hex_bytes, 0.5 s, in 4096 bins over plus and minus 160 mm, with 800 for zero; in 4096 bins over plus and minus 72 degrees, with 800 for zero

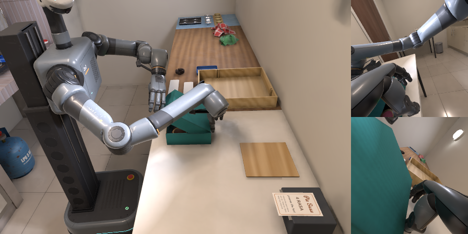R 111 671 896, 2 99 13, 18 -13 97, 55, tips 16 11 124, 27 83 125, 6 83 125, -16 82 121. L -151 592 946, -28 93 -22, -25 16 96, 55, tips 17 -11 124, 27 -82 125, 6 -83 124, -16 -83 121. Base. Camera 712, -5 57 82, 100 8 0

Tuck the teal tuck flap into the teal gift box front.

8008008008008008006F08067FE7F180080080080080080080080080062F7CE92786467F85F6CF8008008008008008008008008007FD7EC801800800800
